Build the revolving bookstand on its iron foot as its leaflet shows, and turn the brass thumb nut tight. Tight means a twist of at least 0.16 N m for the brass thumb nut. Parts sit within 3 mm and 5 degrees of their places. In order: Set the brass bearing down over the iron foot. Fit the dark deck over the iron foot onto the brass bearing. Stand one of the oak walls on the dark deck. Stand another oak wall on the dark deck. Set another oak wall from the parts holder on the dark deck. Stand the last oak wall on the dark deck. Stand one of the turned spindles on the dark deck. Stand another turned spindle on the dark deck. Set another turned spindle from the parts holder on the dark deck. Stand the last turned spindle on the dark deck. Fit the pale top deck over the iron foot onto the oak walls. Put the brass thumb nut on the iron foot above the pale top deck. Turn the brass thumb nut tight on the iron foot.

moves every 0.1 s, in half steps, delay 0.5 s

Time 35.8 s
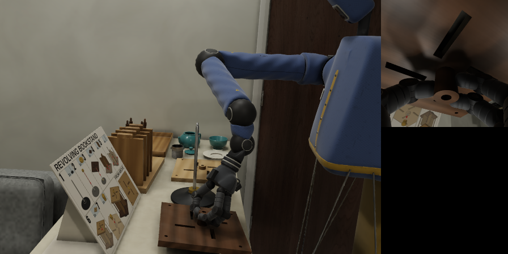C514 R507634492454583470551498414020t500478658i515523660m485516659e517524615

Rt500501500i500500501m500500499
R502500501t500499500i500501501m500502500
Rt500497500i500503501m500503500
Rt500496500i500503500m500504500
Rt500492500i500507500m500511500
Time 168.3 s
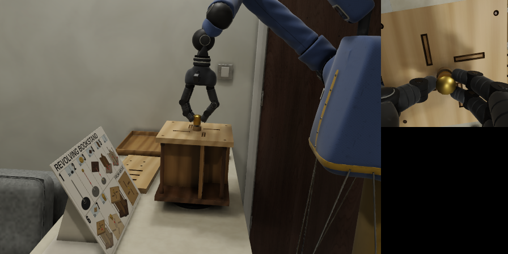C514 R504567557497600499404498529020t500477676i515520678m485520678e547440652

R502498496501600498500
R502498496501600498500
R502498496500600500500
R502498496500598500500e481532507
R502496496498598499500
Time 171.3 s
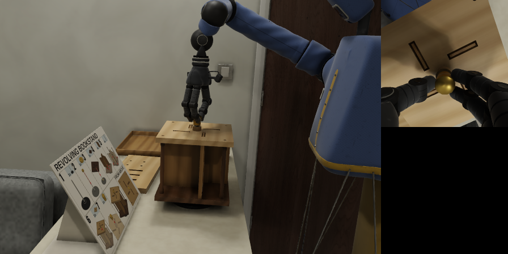C514 R504567557499600497437497422021t500475676i515519678m485519678e532466663

R501498498502404501500t500501500i500503500m500503500
R501496498502402501500t500501500i500503500m500503500e514474489
R502498496500402500500
R502498496502402501500e517472488
R503498497501400503500m500501500
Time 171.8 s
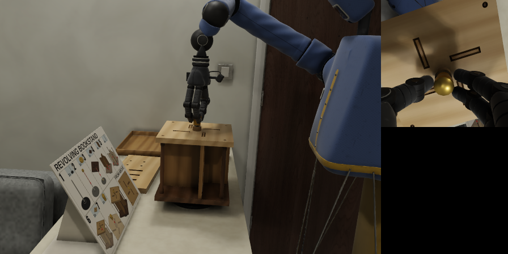C514 R504567557499600498465498406030t500471676i515524678m485523678e535460661

R503498497501402503500e517470488
R503498499500408500500
R501498498500414500500
R502498496499412502500e507490494
R501498498501406503500
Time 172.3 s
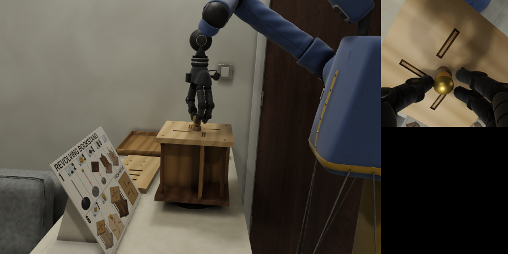C514 R504567557500600499553499415032t500472676i515527678m485526678e539453658

R501498498501402503500
R503498497500400500500e518472484
R503498497500400500500
R501496498499402502500
R501498498499402502500e524472482
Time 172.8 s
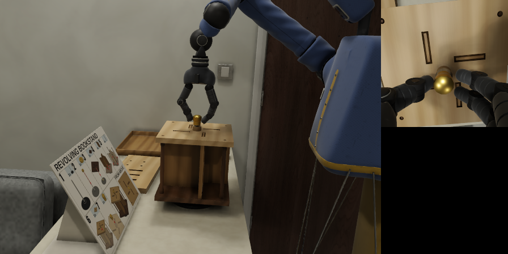C514 R504567557500600499599500485033t500471676i515527678m485527678e543446655

R503498499500400500500
R503498497500400500500
R503498499499402502500
R502498501499400502500e527470475
R503498499499398502500
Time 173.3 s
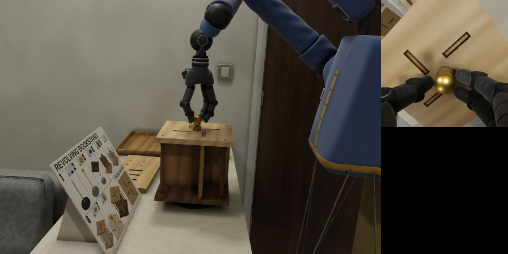C514 R503567557500600499571501571033t500472676i515527678m485527678e548438651

R502498496499396502500
R502498496500396500500
R501496498502396501500t500504500i500496500m500495500e528472464
R501498498499396502500
R503498499499406502500t500504500i500496500m500495500
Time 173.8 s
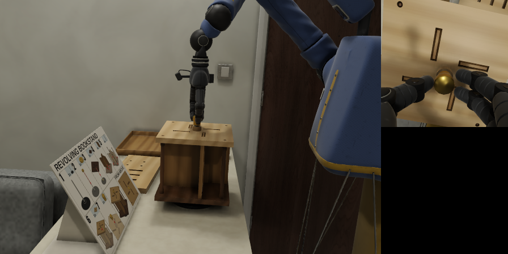C514 R504567557500600499484501599033t500472676i515527678m485527678e556430644

R503498499500444500500t500501500i500496500m500495500e516488479
Rt500499500i500496500m500495500
R501498498t500501500i500501500m500499500
Rt500507498i500497499m500496499
R503498497500510500500t500513496i500493497m500493497
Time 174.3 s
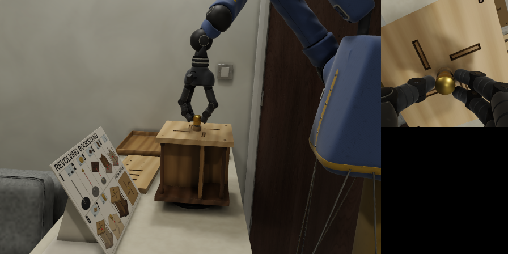C514 R504567557499600499410500543027t500474676i515524678m485523678e564422636

R503498497500548500500t500517494i500489496m500490496
R502498496500586500500t500515495m500489496
R500498496500602500500i500488496m500489496
R501498498500604500500e468530527
R502498496501604498500t500515494
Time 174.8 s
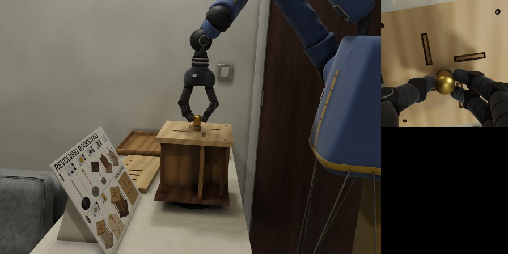C514 R504567557500600499404500529023t500475676i515522678m485520678e566420633

R502498496501604498500
R502498496500602500500
R502498496500602500500e470532522
R502498496501600498500
R502498496501600498500
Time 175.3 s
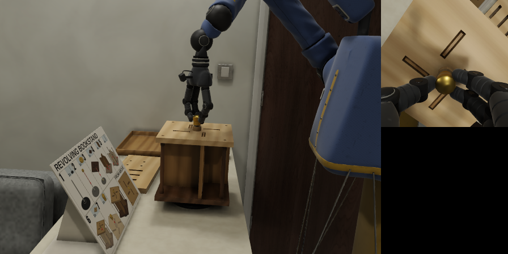C514 R504567557499600499455501589020t500477676i515521677m485519677e560426640

R503498497500600500500
R503496497500598500500e475532515
R503498497501598498500
R503498497501600498500
R503496497501600498500e476534513
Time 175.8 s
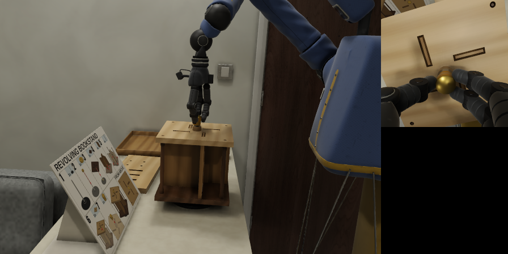C514 R503567556500600499547501588020t500477676i515521677m485519677e552434648

R504496495500600500500
R504498495500598500500e480532510
R504496495501598498500
R504496495501600498500
R504498495500600500500e480532510
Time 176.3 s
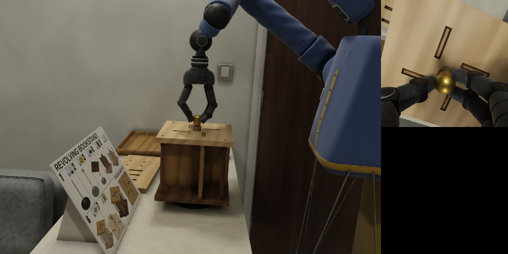C514 R503568557500600499599501514020t500477676i515521677m485518677e545443653

R504496495498598499500
R504496495498598499500e482532509
R505496494499600497500
R505496494501600498500e482530505
R503496493500598500500e485528504
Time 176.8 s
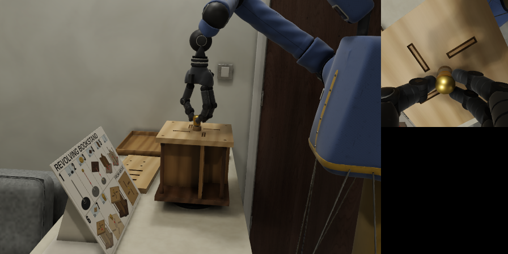C514 R503568557499600499570500429020t500476676i515520677m485518677e540452657

R503496493500598500500t500512496i500492498m500494498e486528507
R503496493498598499500t500504498i500497499m500498499e486530507
R503496493498596499500t500499500i500501500m500501500e486528507
Rt500498500i500502500m500502500
R503498493500476500500t500498500i500504500m500504500
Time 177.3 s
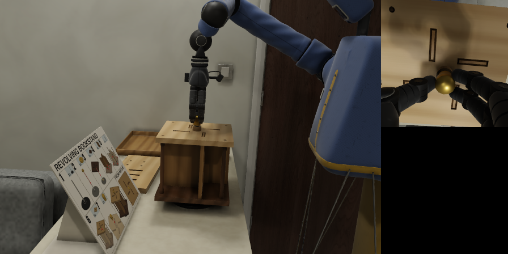C514 R503568558500600499485499401020t500476676i515520677m485518677e535459659

R503498493500422500500t500498500i500504500
R503498495500404500500m500503500e511476494
R501500498501400503500t500499499i500502500
R501498498501400503500
R503498497500400500500e514476493
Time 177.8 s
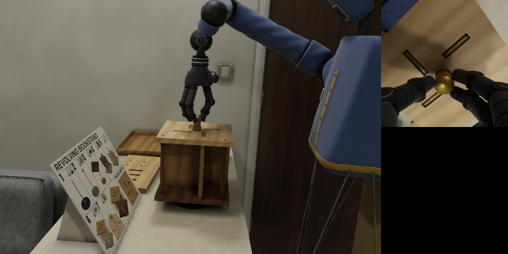C514 R503567557500600499427499432025t500473677i515521678m485520678e533465661

R502498496500402500500
R503498499499402502500t500501500
R503498499501400503500e515472491
R503498499502400501500
R502498496500400500500i500501500m500503500e517470486
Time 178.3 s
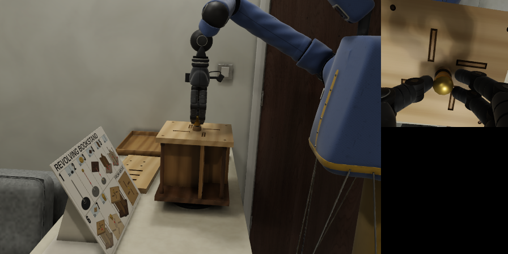C514 R503568557500600499508499400031t500471676i515525678m485523678e535459659

R502498496500402500500
R503498499499402502500t500501500
R503498499499400502500e518472489
R501498498499400502500
R502496496501400503500
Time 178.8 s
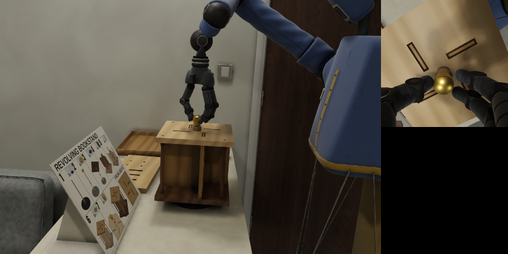C514 R504568557500600499585500447031t500471676i515525678m485523678e540451656

R501498498502400501500m500501500e520472481
R503498499500402500500i500501500
R503498497500402500500e524470482
R503498499499400502500
R501498498499400502500
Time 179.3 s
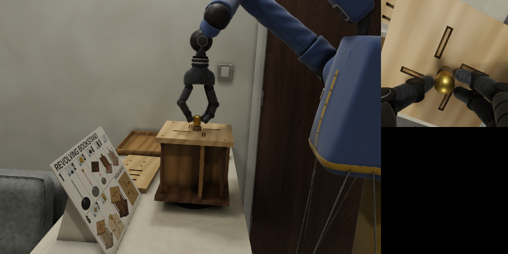C514 R504568557500600499593501537032t500472676i515526678m485526678e545443653

R501498498500400500500e524472476
R501496498500398500500
R503498497500396500500
R503498497499396502500
R501498498499398502500t500503500i500496500m500496500e528472467
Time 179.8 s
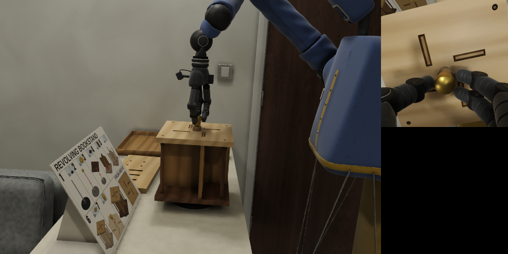C514 R504568557500600499526501597032t500472676i515527678m485527678e552434647

R501498498499398502500
R503498499500402500500t500503500i500496500m500496500
R503498499500436500500t500503500i500496500m500496500
R501496498500474500500t500499500i500496500m500496500
Ri500496500m500496500
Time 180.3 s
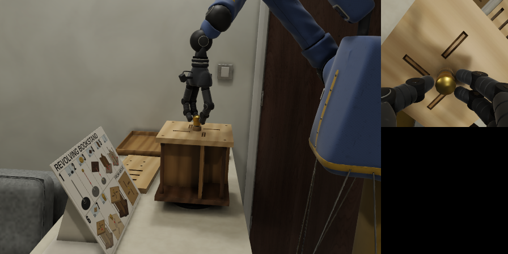C514 R504568557500600499435501576032t500472676i515527678m485527678e559426640

Ri500496500m500501500
Rt500503500i500499500m500499500
Rt500509498i500495498m500495498
Rt500512496i500493497m500492497
R503498497t500508497m500494498
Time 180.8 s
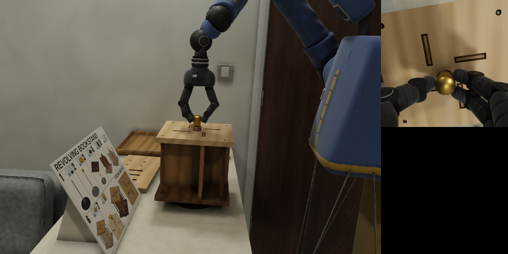C514 R504567557500600499404500528025t500474676i515521678m485521678e565421634

Rt500509497i500492497m500493498
hold
hold
R503498499500544500500
R503498499500586500500
R503498499500602500500t500509497i500491497m500492497e469528530
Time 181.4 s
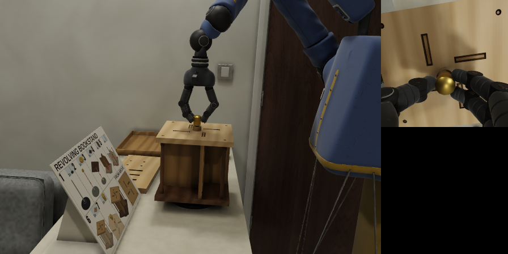C514 R504568557500600499404500528021t500476676i515520678m485520677e565421634

R503498499500604500500t500511496i500490497m500491497
R503496497500604500500t500513495i500489496m500490497
R503496497501604498500
R503496499501604498500e469532523
R504498500501602498500
R505498498500600500500
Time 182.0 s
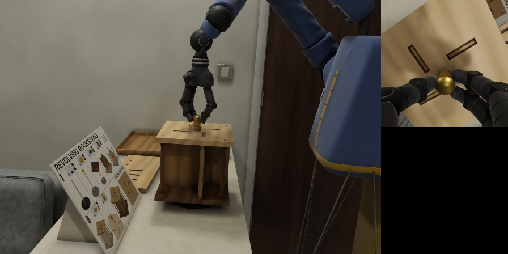C514 R504568557500600499430501571021t500476676i515520678m485520677e561424639

R505496498500600500500e473534521
R505496498501600498500
R505496498501600498500
R506496496501600498500e474534514
R506496496500600500500
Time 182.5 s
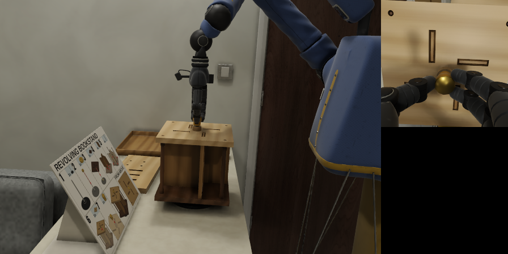C514 R503568557500600499519501598020t500476676i515519677m485519677e553433647

R506496496500598500500t500515495i500491497m500493497
R506496496501598498500e478532510
R506496496501600498500
R506498496501600498500
R506498496501598498500e478534510
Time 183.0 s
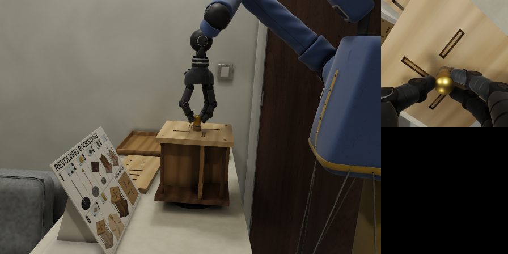C514 R503568557500600499590501543020t500475676i515518677m485518677e546441653

R504496495501598498500
R507496494498600499500e481532509
R506496496498600499500e482532509
R505498494499600497500
R505498494501600498500e483532503
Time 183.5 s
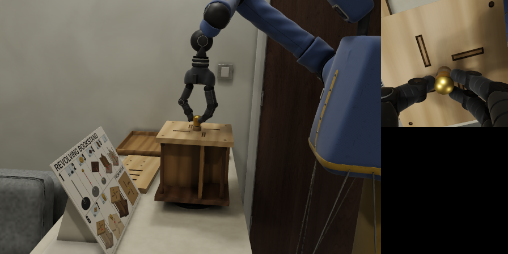C514 R504568557499600499588500453020t500475676i515518677m485518677e541450657

R505496494500598500500e485528504
R505496494500598500500t500512496i500494498m500494498e485528504
R505498494499598497500t500505498i500498499m500498499e484530506
R505496494499600497500t500499500i500501500m500501500e485530504
R505496494500556500500t500498500i500502500m500502500
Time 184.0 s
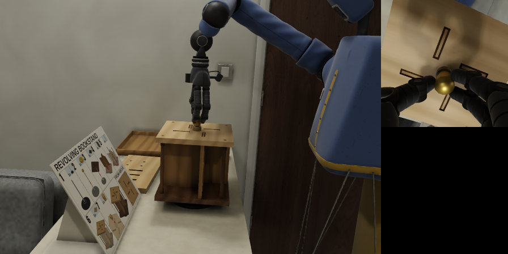C514 R503568557499600499514499401020t500475676i515518677m485518677e536458659

R503498493500478500500t500497500i500503500m500502500
R503498495500422500500t500497500i500504500m500502500
R503500497501404503500e511478496
R503500499501400503500t500498500
R503496499500400500500t500499500e514474493
